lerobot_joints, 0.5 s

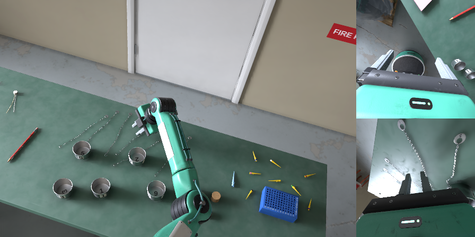R joints 55 57 -36 58 84 -81 -108, 701 -600 34, 35 31 -88, -92 -7 -39, 25. L joints 93 12 -77 72 88 -103 62, 664 8 192, 0 0 -100, 2 -100 0, 110. Torso joints 530. Camera -33 -263 1138, 51 -36 -78, -47 -88 10
{"right_j1.pos": 55.2, "right_j2.pos": 57.2, "right_j3.pos": -36.2, "right_j4.pos": 57.9, "right_j5.pos": 83.8, "right_j6.pos": -81.0, "right_j7.pos": -107.9, "right_grip.pos": 22, "left_j1.pos": 93.0, "left_j2.pos": 11.9, "left_j3.pos": -76.9, "left_j4.pos": 72.3, "left_j5.pos": 88.5, "left_j6.pos": -103.5, "left_j7.pos": 61.7, "left_grip.pos": 100, "t1.pos": 529.6}

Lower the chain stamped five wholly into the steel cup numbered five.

{"right_j1.pos": 56.3, "right_j2.pos": 58.3, "right_j3.pos": -38.3, "right_j4.pos": 59.3, "right_j5.pos": 80.9, "right_j6.pos": -84.1, "right_j7.pos": -107.1, "right_grip.pos": 22, "left_j1.pos": 93.0, "left_j2.pos": 11.9, "left_j3.pos": -76.9, "left_j4.pos": 72.3, "left_j5.pos": 88.5, "left_j6.pos": -103.5, "left_j7.pos": 61.7, "left_grip.pos": 100, "t1.pos": 529.6}
